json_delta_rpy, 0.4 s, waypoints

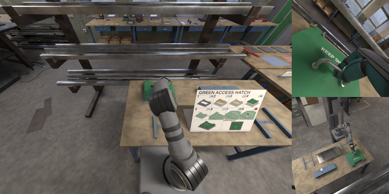R 641 37 87, 12 0 -99, 98 -15 12, 0, tips 12 33 104, 15 40 104, 6 38 53. Base. Head 0 49. Camera 18 159 677, 66 0 -75, 0 -100 0

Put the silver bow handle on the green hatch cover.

{"arm": {"position": {"x": 0.1, "y": -0.4, "z": -3.2}, "thumb": {"thumb_x": 1.9, "thumb_y": 15.3, "thumb_z": -5.9}, "index": {"index_x": 1.8, "index_y": -13.5, "index_z": -7.0}, "middle": {"middle_x": 0.0, "middle_y": 0.0, "middle_z": -0.1}}, "base": {"forward": 0.0, "left": 0.2, "turn_left": 0.0}, "head": {"pan": -0.1, "tilt": -0.1}}
